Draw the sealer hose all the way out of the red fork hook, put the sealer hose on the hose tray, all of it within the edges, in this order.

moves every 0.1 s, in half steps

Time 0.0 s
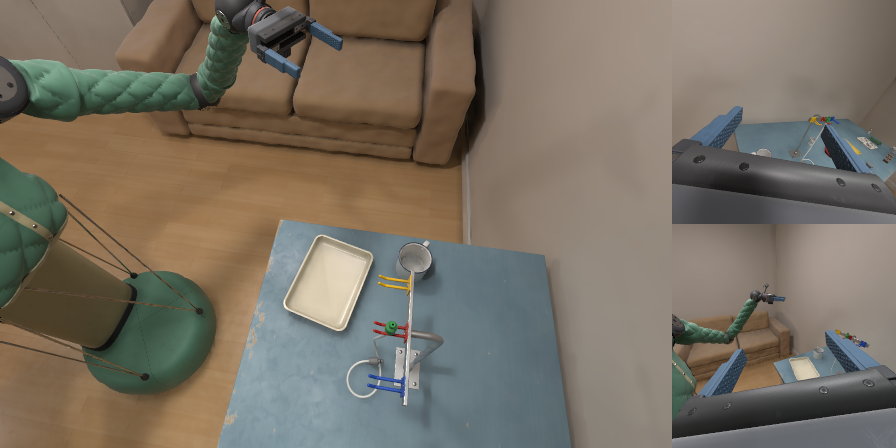C560 R379586245558507581580477445110e310698172 L488603395577507436437492423110e385694484

R497498500 L497498500
L498498496
L499498487502500501494
L501500464505498506500
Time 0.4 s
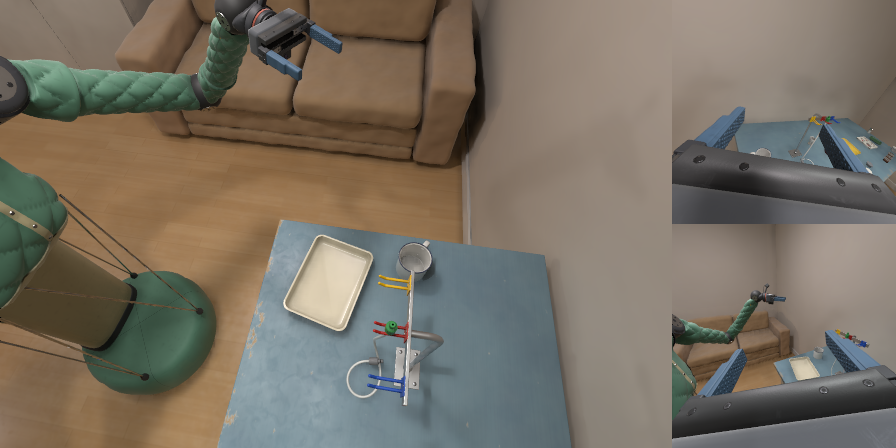C560 R379586245558507581580477445110e310698172 L489603393577508436437492423104e385693483

L502502435507496510493
L504504412510494514500
R497498498 L506506399513492516494
L506506391513492519500
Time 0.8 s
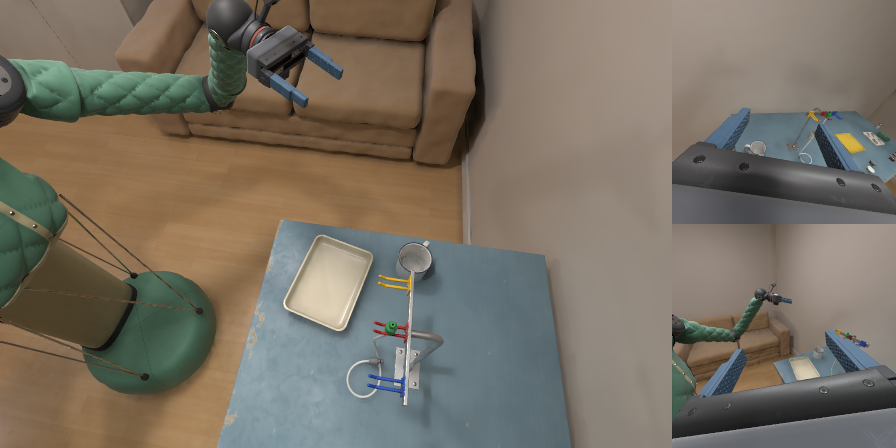C560 R380586245558507581580477445110e310698172 L490605374578521441442492419091e398689475

L505508390513494519494
L506510391512494518500
L507510394512494518494
L507510394512494518500
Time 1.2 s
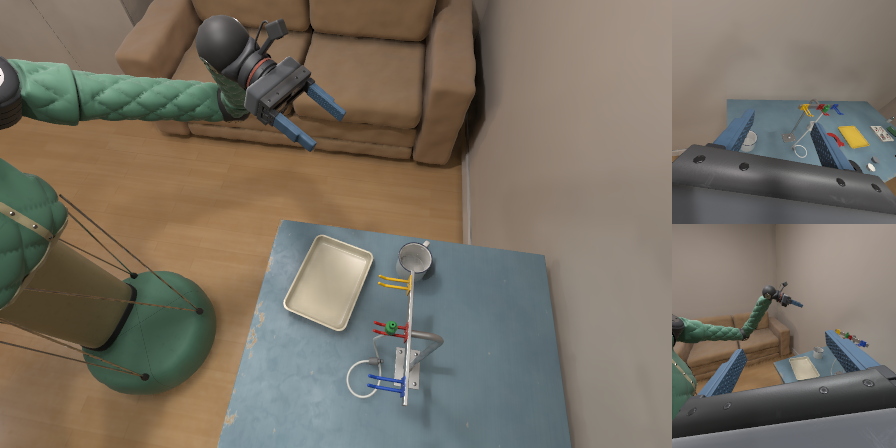C560 R380586244558507581580477445110e310698172 L492607351577537447447492416079e416682458

L508510395514494518493e570472395
L509514394514494518500
L510514397512492518494
L510514399512492518500
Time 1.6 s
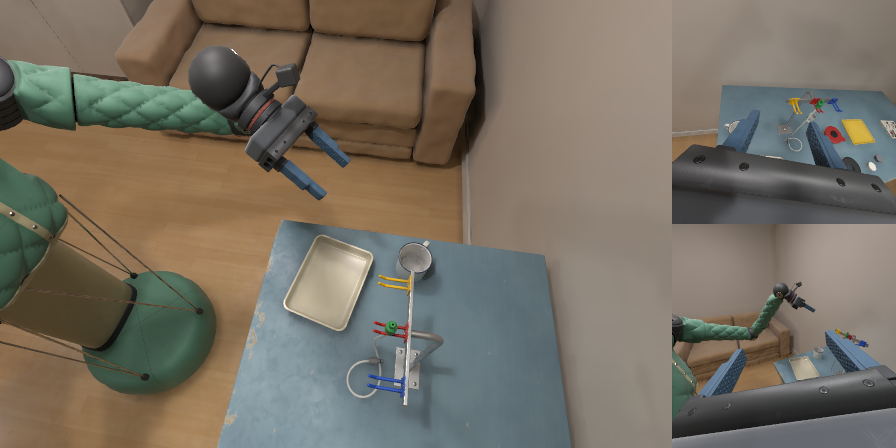C560 R379586244558507581580477445110e310698172 L495610332574549455451493413066e429675437

L511516395512494518494
L513518399512494518500e543448415
L514522397513494519493e543430430
L517522404514492518500e538426436
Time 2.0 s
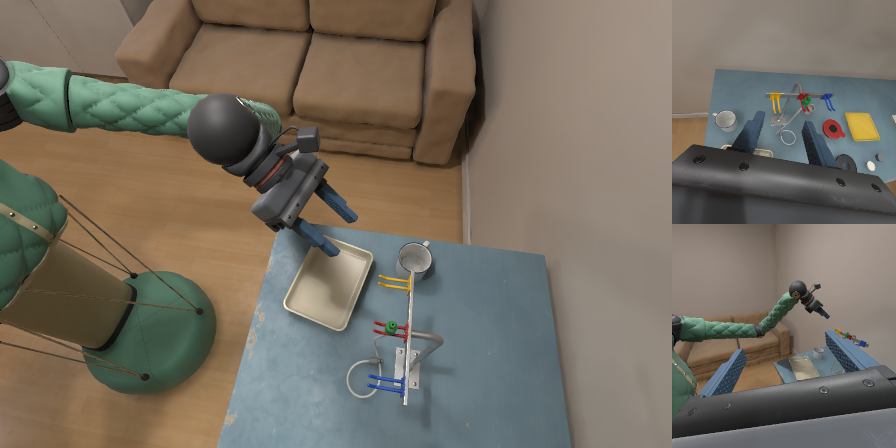C560 R379586244558507581580477445110e310698172 L498615306568564465457496410053e438664420

L519528405512492518495e533424440
L523534409512494518500e527438428
L528538419510494517496e520446433
L528542434510496514500e515456444
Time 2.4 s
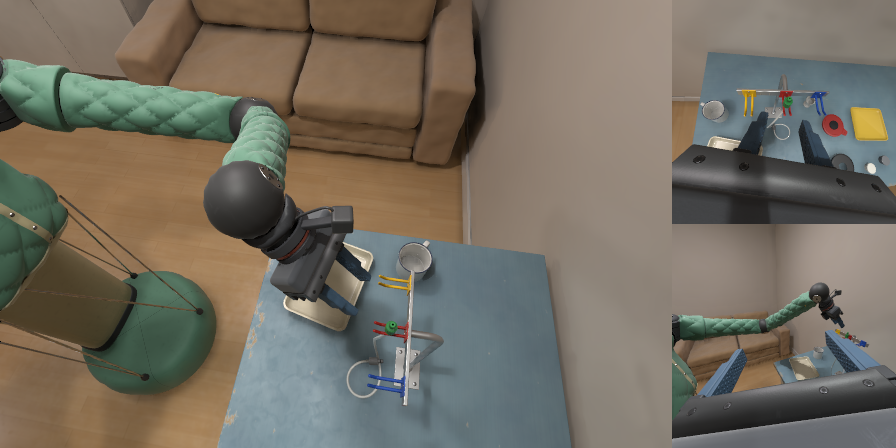C560 R379586244558507581580477445110e310698172 L504624287561575474462499407044e444650406

L526536460507496510500e507476459
L520528482504498508500e502496470
L512514494
L504504501
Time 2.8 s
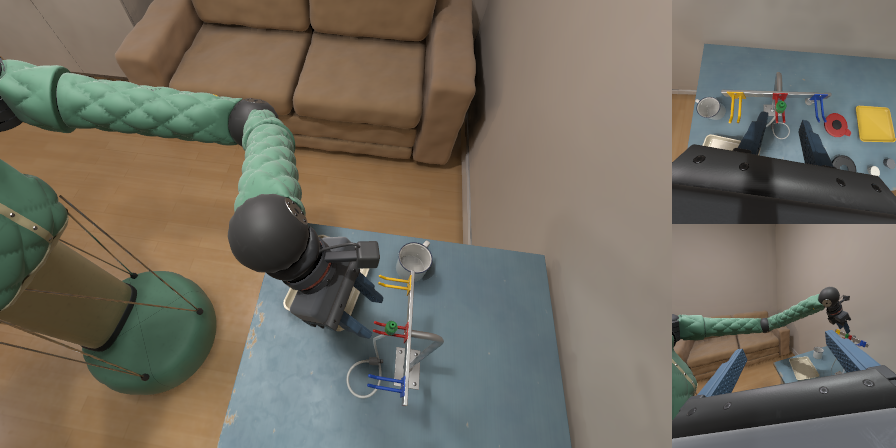C560 R379586244558507581580477445110e310697172 L508629283557579477463500407044e445647401

L500500503500500500500
hold
hold
hold
L498496503
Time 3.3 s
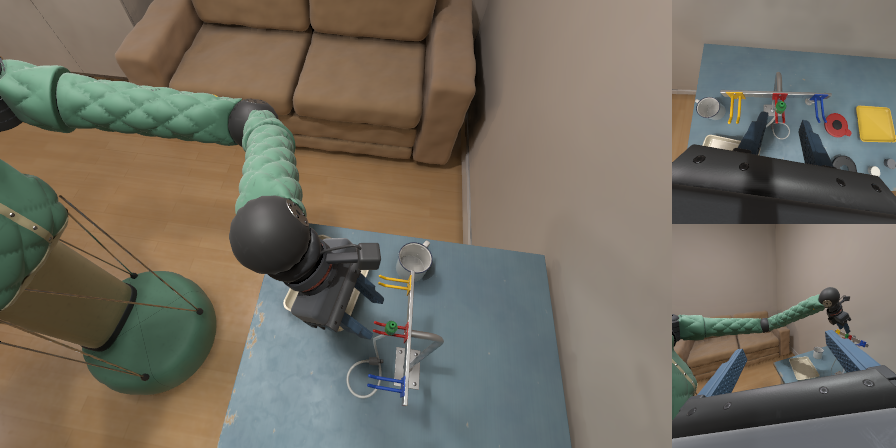C560 R379586244558507581580477445110e310698172 L508629283557579478463500407044e445647401

hold
L495494507
L495492507
hold
hold
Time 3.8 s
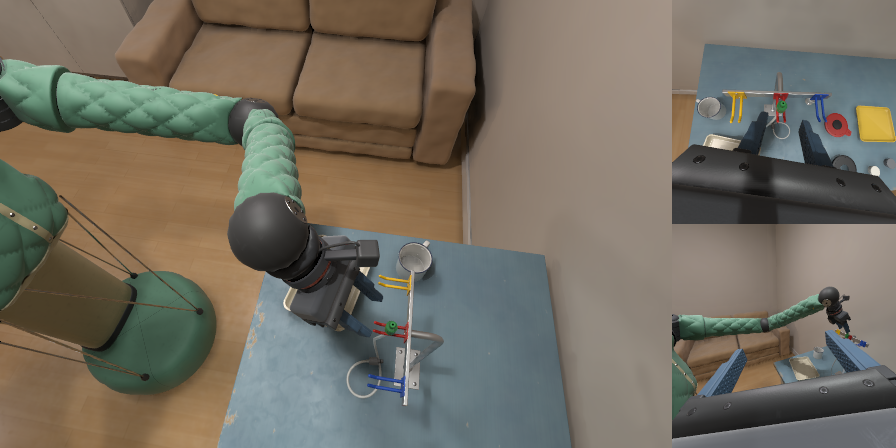C560 R379586244558507581580477445110e310698172 L508629283557579478463500407044e445647401

hold
L506506502500500500492
L514516500
L524528497
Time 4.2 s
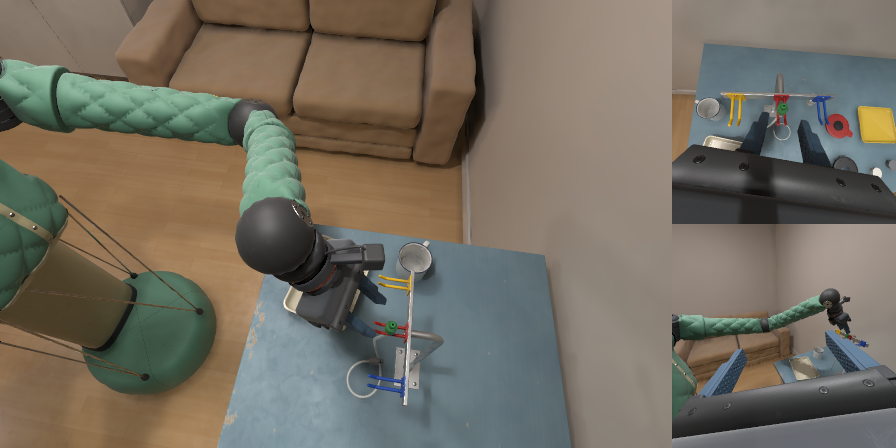C560 R379586244558507581580477445110e310698172 L510631283557579478463500407036e445647401

L531534495
L531536495
L528532495
L517522497
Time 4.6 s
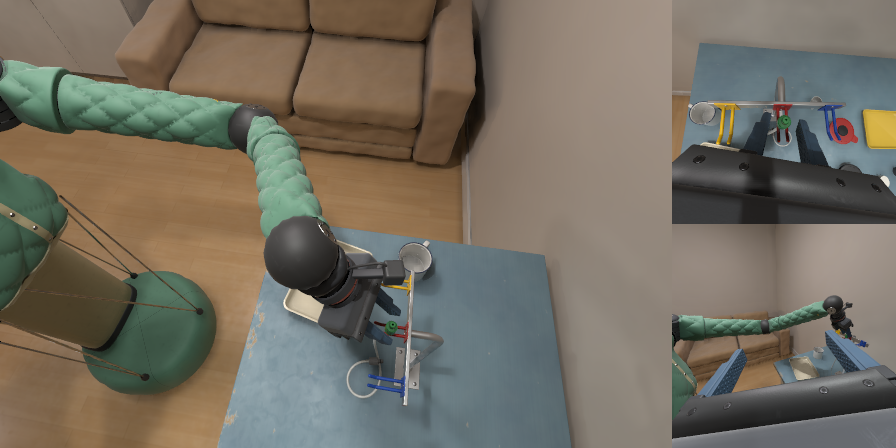C560 R379586244558507581580477445110e310698172 L517639281557579478463500407036e444650400

L507510500
hold
hold
L499496502500500500464
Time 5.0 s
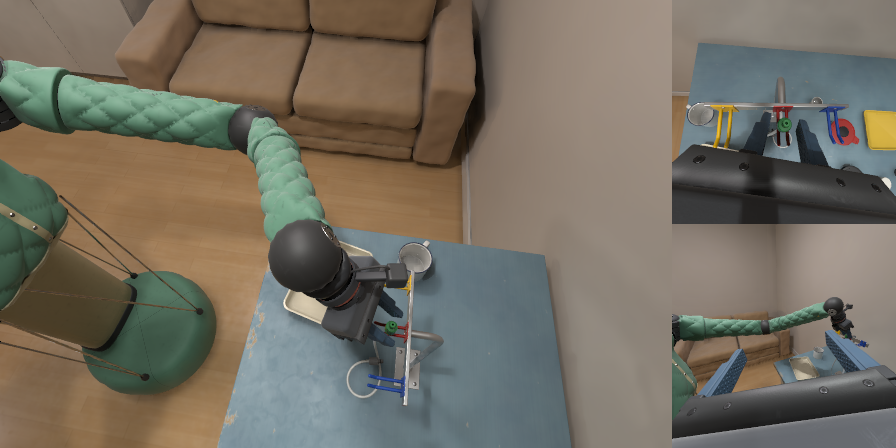C560 R379586244558507581580477445110e310698172 L517640281557579478463500407036e444650400

hold
hold
hold
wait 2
L497492505
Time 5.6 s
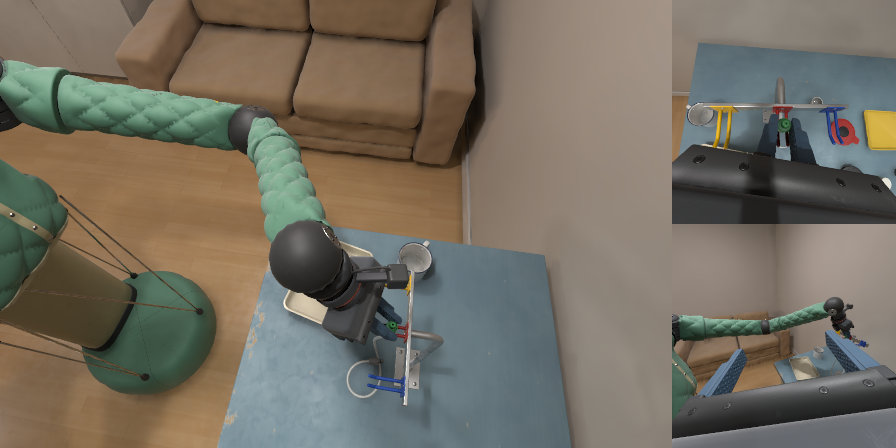C560 R379586244558507581580477445110e310698172 L517640281557579478463500407017e444650400

L494484505
L487464505
L480446503
L474420506
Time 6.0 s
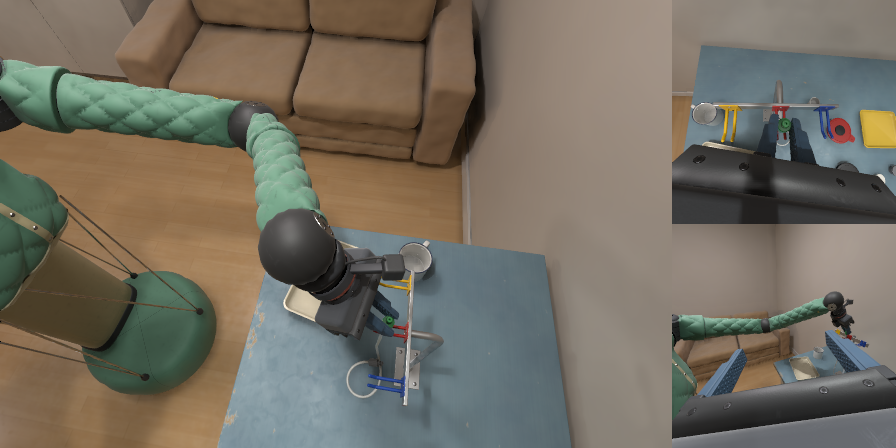C560 R379586244558507581580477445110e310698172 L515632281557579478463500407017e445647399

L468406507
L464392509
L467394508e507454473
L473388510e509428484
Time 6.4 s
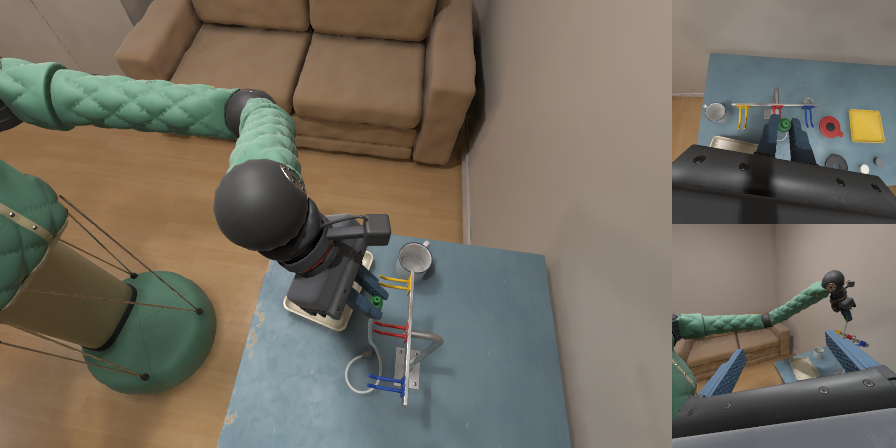C560 R379586244558507581580477445110e310698172 L509613282557579478463500407017e447637397

L479390509e508408499
L485388514
L486388512
R498496503 L487384511e499416484
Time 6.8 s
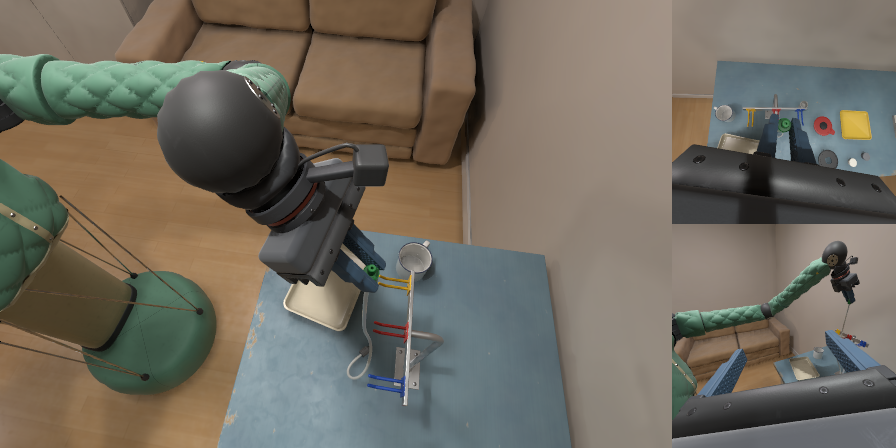C560 R379586244558507581580477445110e310698172 L506591284557579478463500407017e448619397

L489388512e496400495
L487392518
L485398524e490420503
L479418539e489430526
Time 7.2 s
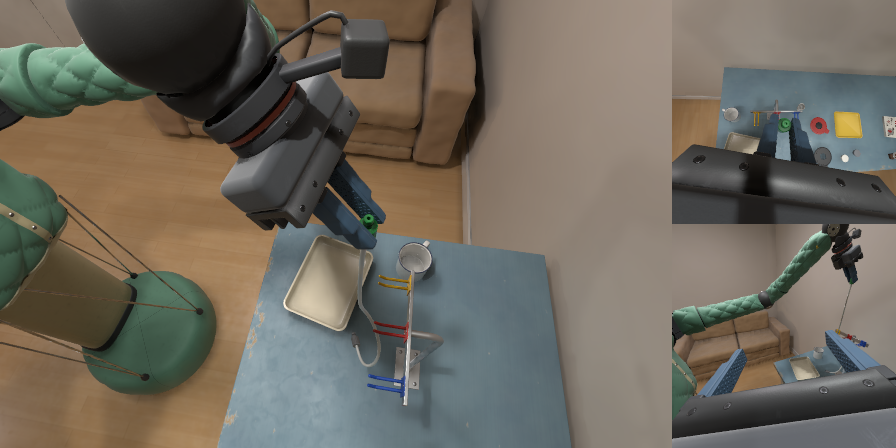C560 R379586244558507581580477445110e310698172 L503567287557579478463501407017e447600398

L478440555e488438548
L477470567e488464568
L476488571e492488563
L473500572e493500561
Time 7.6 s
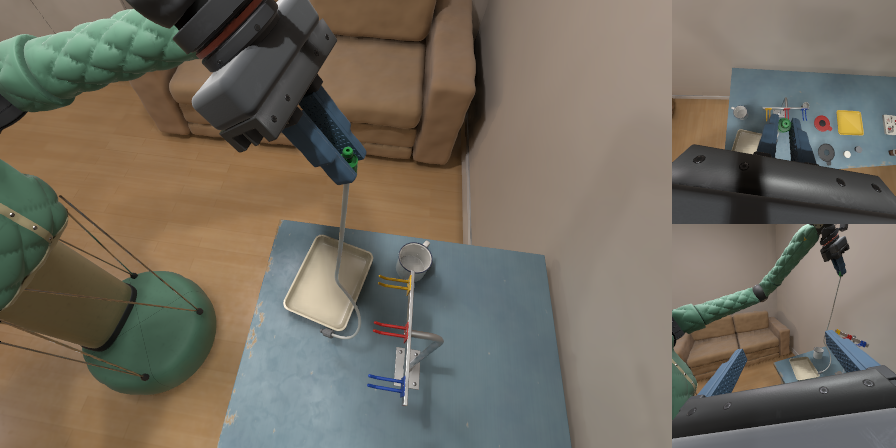C560 R379586244558507581580477445110e310698172 L498562301558579478463500407017e444590412

L474504567499500502500e487492570
L474504567e487492567
L474506570e489506561
L474504570e492518553
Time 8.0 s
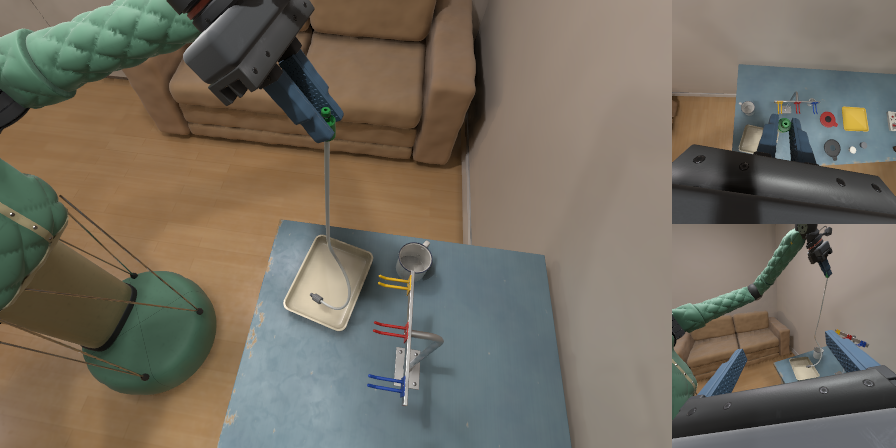C560 R379586244558507581580477445110e310698172 L494564314557579478464500407017e441589428

L476506569
L476506569
L476506569
L475504566
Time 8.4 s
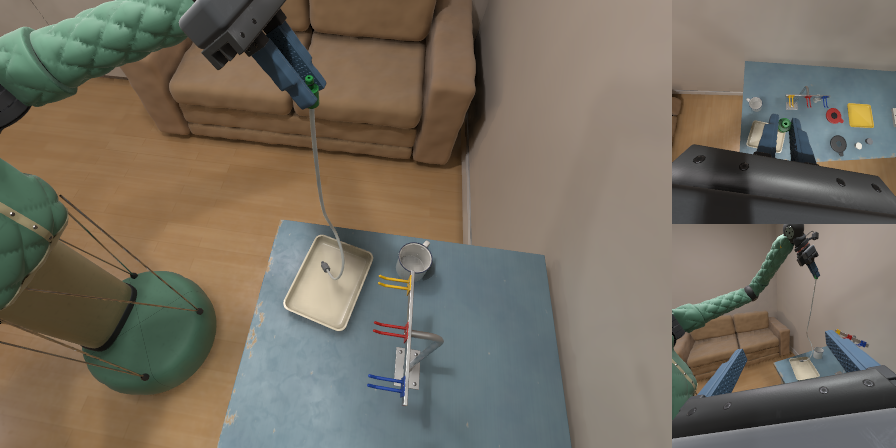C560 R379586244558507581580477445110e310698172 L489566328557579477463500407017e438593441

L478504558e481502550
L483502544e479490547
L487500535e483488534
L492500521e492496514
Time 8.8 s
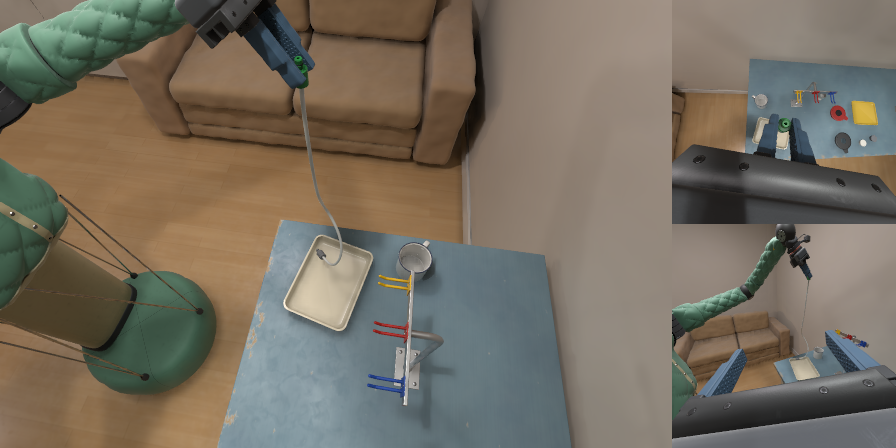C560 R379586244558507581580477445110e310698172 L486566336557579478464500407017e434591451

L495498511
hold
hold
hold
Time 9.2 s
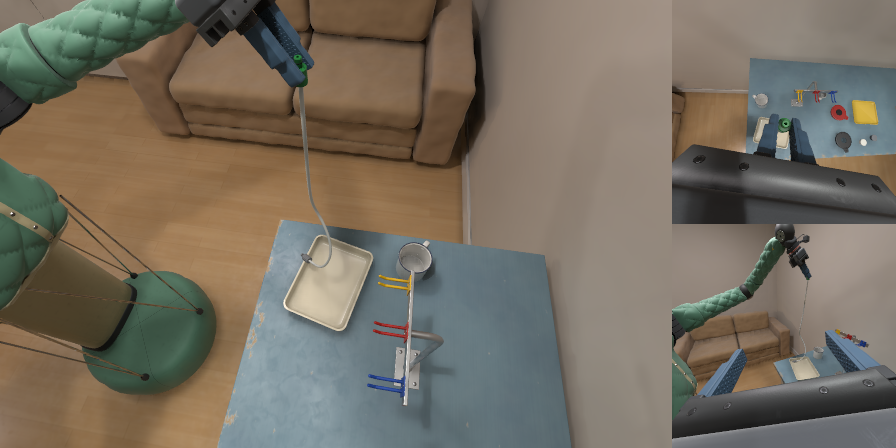C560 R380586244558507581580477445110e310698172 L486567337557579478464500407017e433591453

hold
hold
L498498503
hold
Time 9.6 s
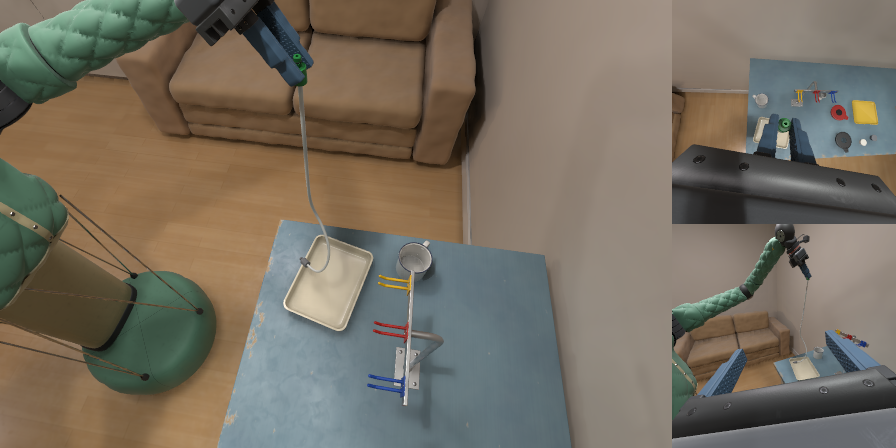C560 R379586244558507581580477445110e310698172 L486567337557579477464500407017e433591453

hold
hold
hold
hold
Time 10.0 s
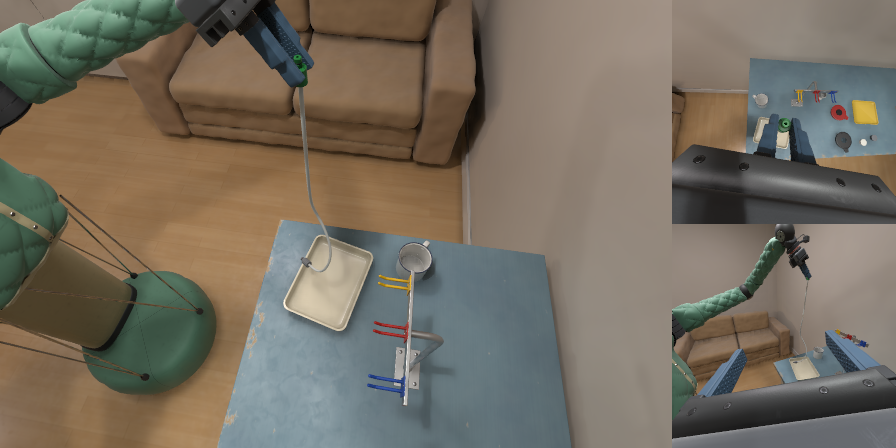C560 R379586244558507581580477445110e310698172 L486567337557579478463500407017e433591453

hold
hold
hold
hold
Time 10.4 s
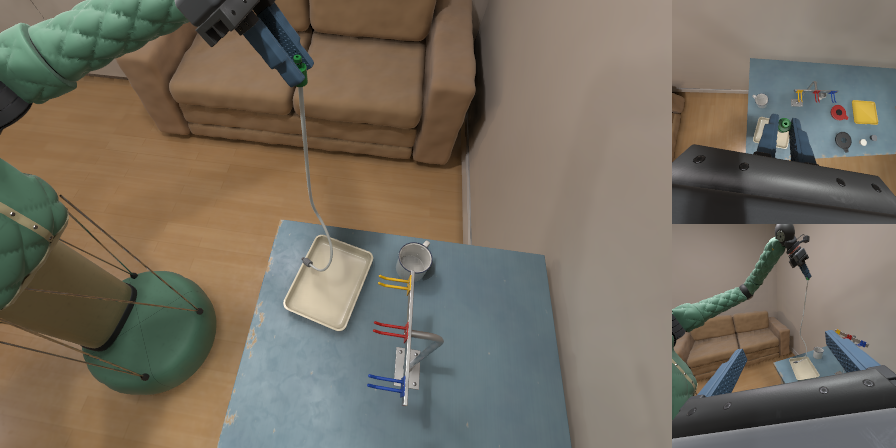C560 R379586244558507581580477445110e310698172 L486567337557579478463500407017e433591453

hold
hold
hold
hold
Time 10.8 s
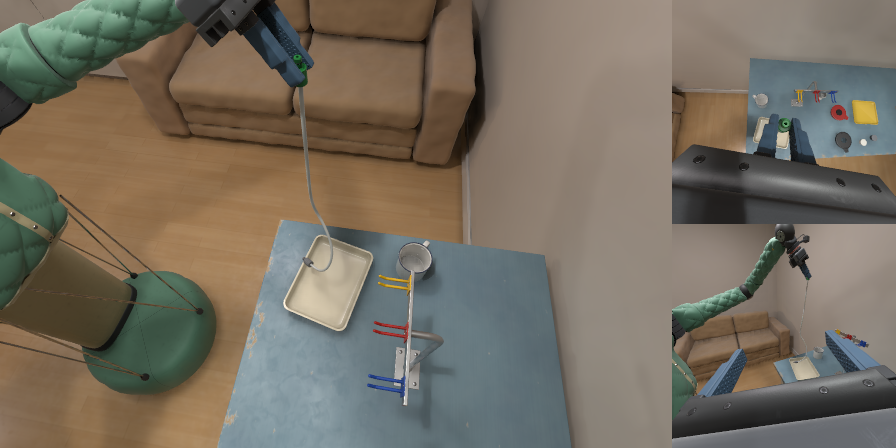C560 R379586244558507581580477445110e310698172 L486567337557579478463500407017e433591453

hold
hold
L497504505
L497514505
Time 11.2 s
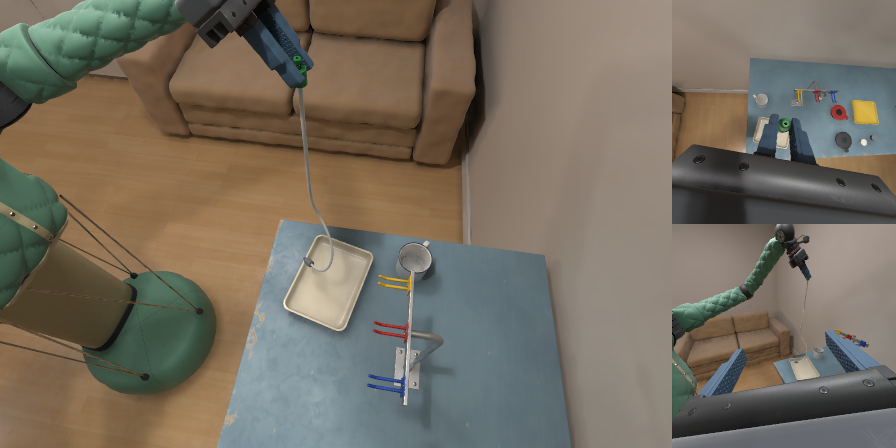C560 R379586244558507581580477445110e310698172 L486567337557579478464500407017e433591453

L498540506
L499564504
L499588504
L498598503
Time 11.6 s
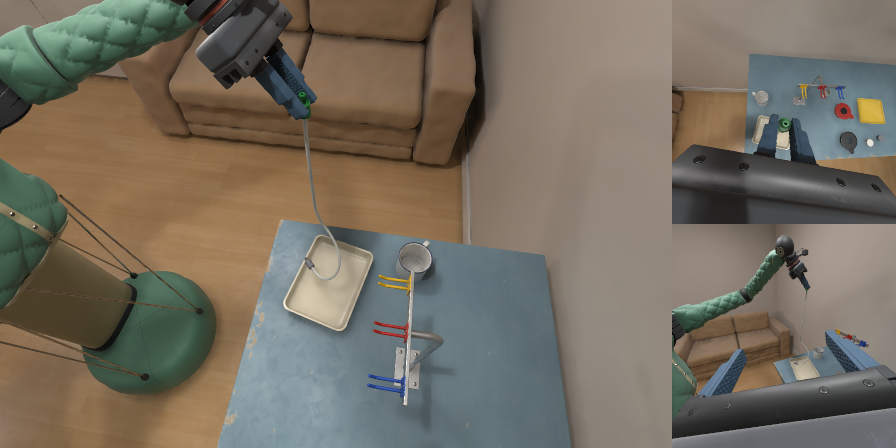C560 R379586244558507581580477445110e310698172 L486582337557579478464500407017e433599457

L498606503
L498606503
L498606503e494554518
L499608504e491552523
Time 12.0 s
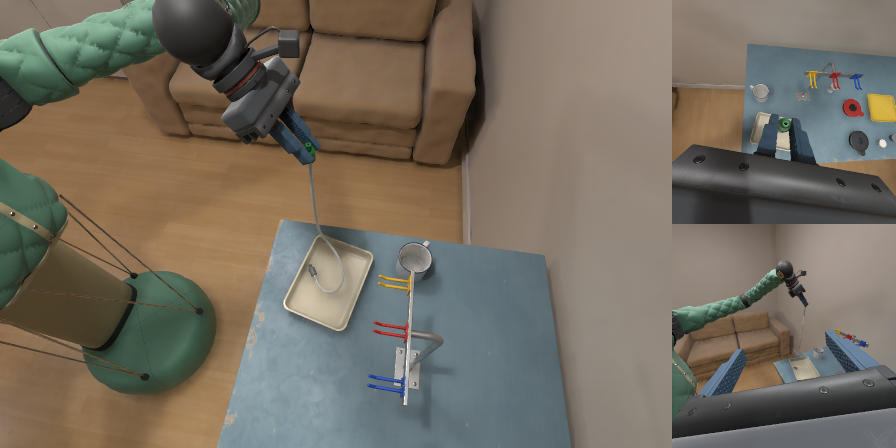C560 R379586244558507581580477445110e310698172 L486605337557579478464500407017e431610462

L504606508
L509606511
L513604519
L510600524497496500500
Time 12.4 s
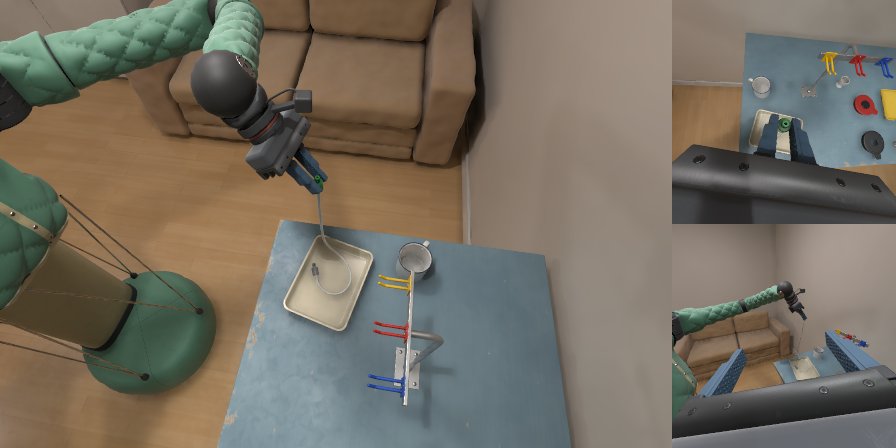C560 R379586244558507581580477445110e310698172 L488627340557579478464500407017e428621467

L500594527489486505500
L488582521483476507500
L477580508479470509500e489548509
L472576495479470509500
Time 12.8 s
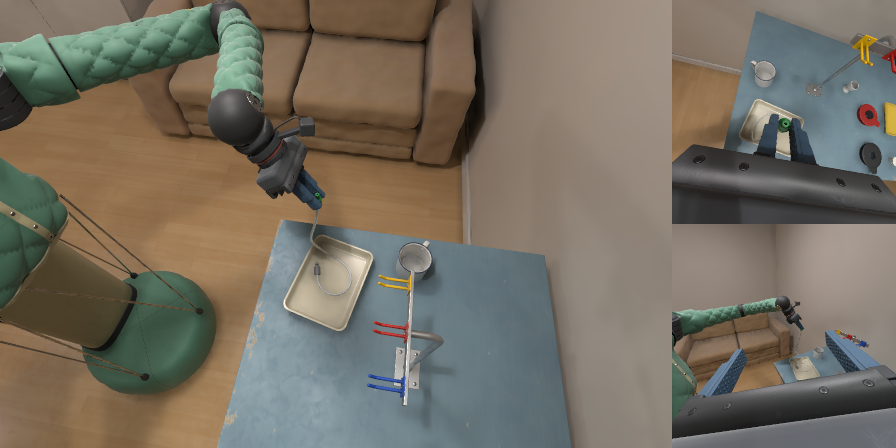C560 R379586244558507581580477445110e310698172 L486645342557579478481486403017e424631473

L465576480481472509500
L464576467481472509500
L468570455481474509500
L473568449481474509500
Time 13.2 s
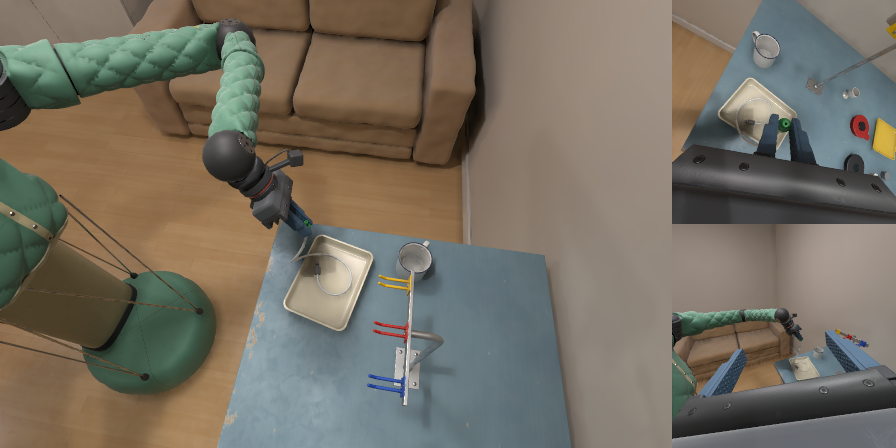C560 R379586244558507581580477445110e310698172 L479661335556580478501472404017e425642469

L480566442483476507500e522550442
L490562439485476507500
L502560438485476507500
L512562438483476507500
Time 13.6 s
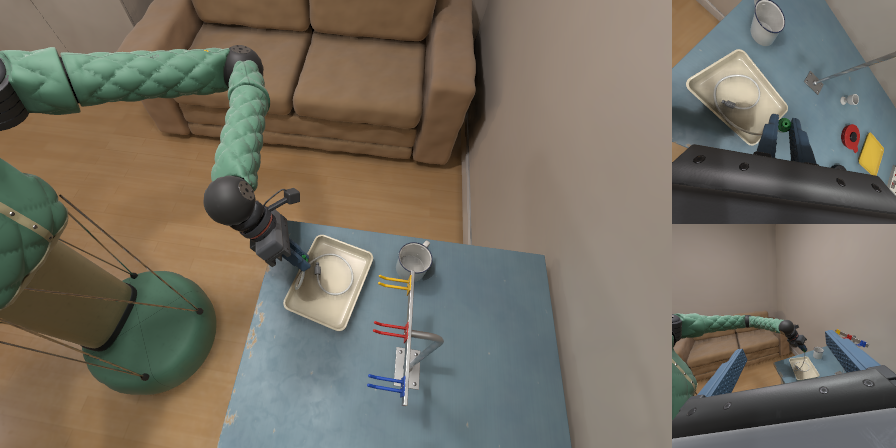C560 R379586244558507581580477445110e310698172 L479675321555581479520463409017e429652457

L529562452483476507500
L543564464483476507500
L554562487484476506500e498542472
L557564506484476506500
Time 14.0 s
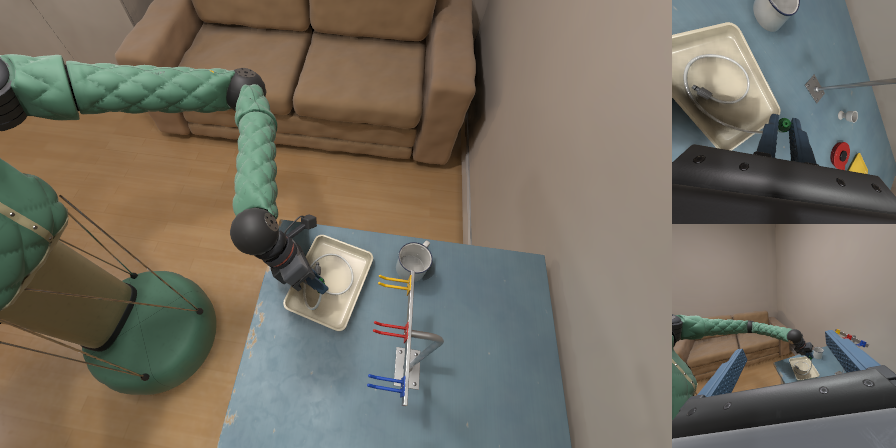C560 R379586244558507581580477445110e310698172 L488689315555581479537454419017e430663448

L554562524484476506500
L549564535483474507500
L545566544481474506500
L535566547481474506500e473538517
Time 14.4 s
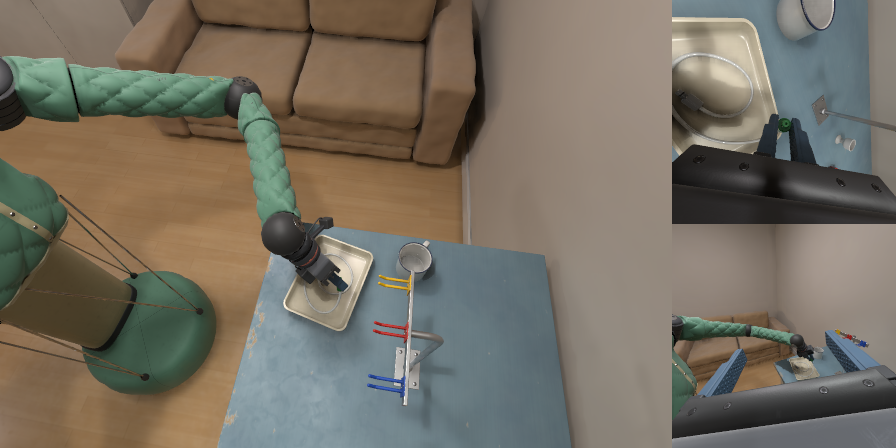C560 R379586244558507581580477445110e310698172 L499703322554581479553447434017e425671451

L528570550483474507500e473536517
L522570545483474507500e472538515
L515568538483474507500
L509560529485476507500
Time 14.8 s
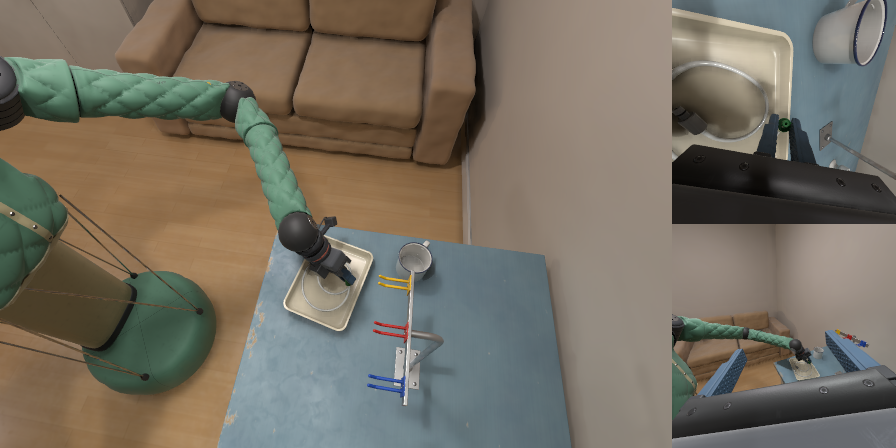C560 R379586244558507581580477445110e310698172 L503717330553582479567444452017e419679455

L503548520489480505500
L500534510490486503500
L498518503493492503500
L499508502497496500500
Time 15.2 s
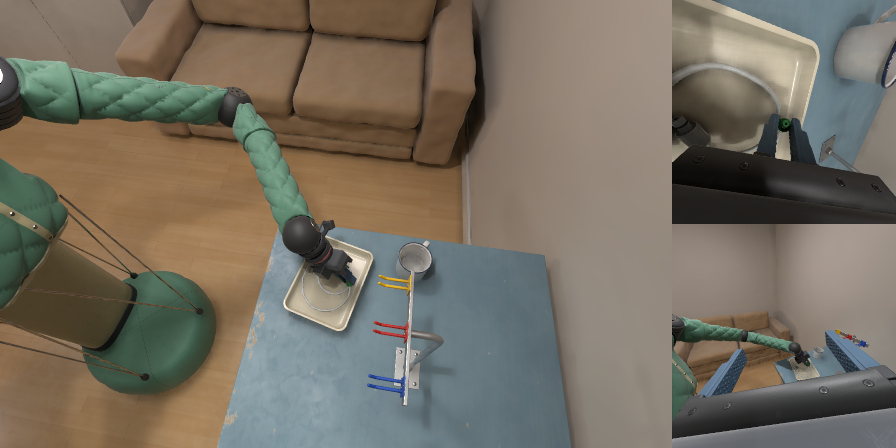C560 R379586244558507581580477445110e310698172 L503724332553582479573443462017e416684456

L499502502500498500500
hold
hold
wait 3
L498498499
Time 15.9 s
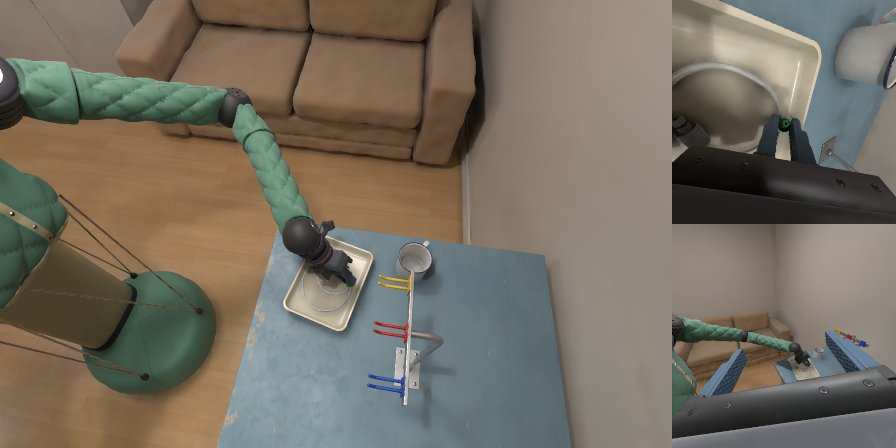C560 R379586244558507581580477445110e310698172 L503725332553582479573443462017e416684455

hold
hold
hold
L498498503500500500510
hold
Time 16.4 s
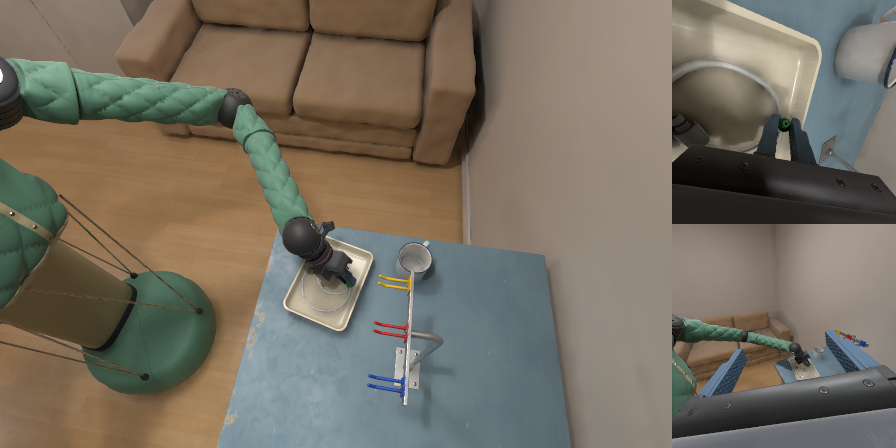C560 R379586244558507581580477445110e310698172 L503725331553582479573443462022e416685455

hold
L499496502
L496492502500500500504
L492484504
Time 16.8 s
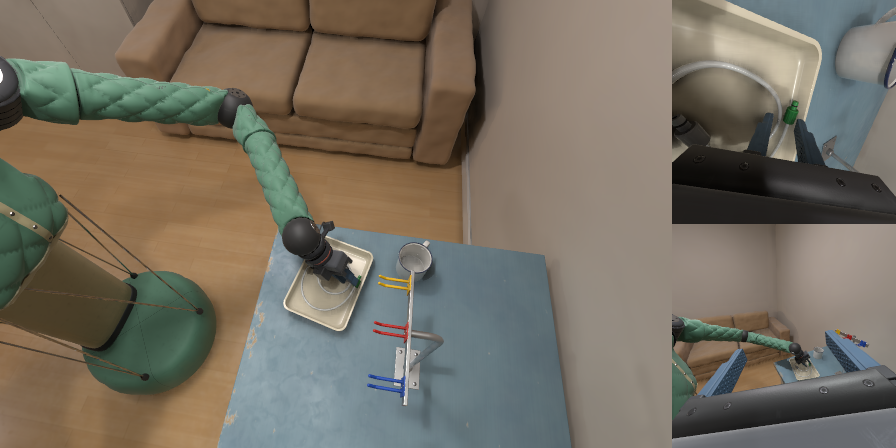C560 R379586244558507581580477445110e310698172 L503725331553582479573443462031e416684455

L480464510498500499512e503486510
L464438516e502476521
L453416521500500500514
L450408521
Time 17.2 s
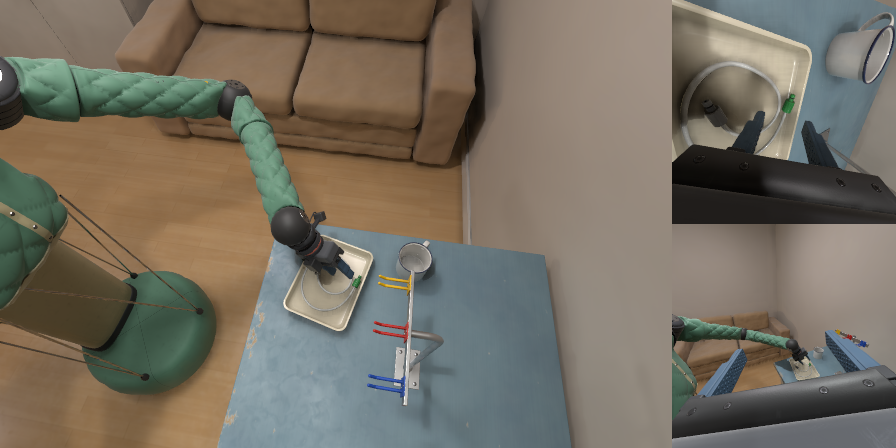C560 R379586244558507581580477445110e310698172 L497714334554582479573443462057e415680460

L458420517500500500503
L472444512
L485472507
L495486504
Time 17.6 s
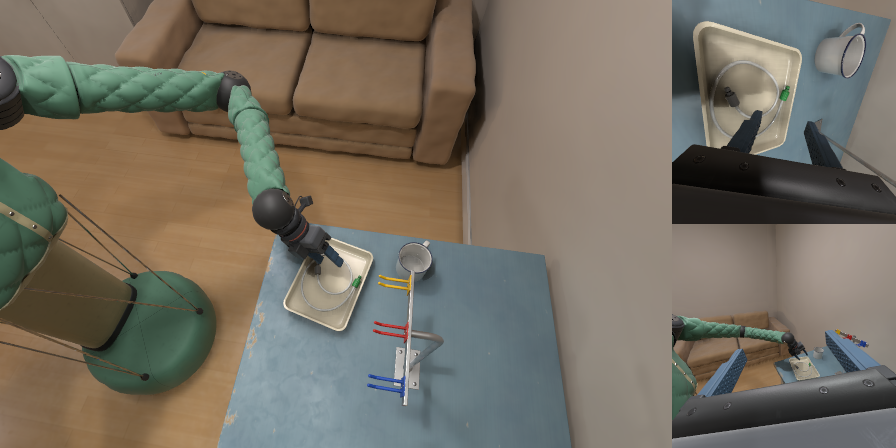C560 R379586244558507581580477445110e310698172 L491702336554582479573443462060e415676464

hold
hold
hold
hold
